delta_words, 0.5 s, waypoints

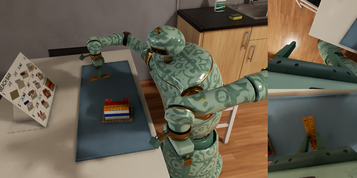R -255 698 1198, 0 100 0, -34 0 94, 25. L 109 598 458, 0 100 0, -29 0 96, 110. Base. Camera 792, -3 56 83, 100 5 0

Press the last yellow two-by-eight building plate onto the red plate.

R right 81 up 34 near 180 cw 13 close 25 L right 0 tipaway 0 B500500500
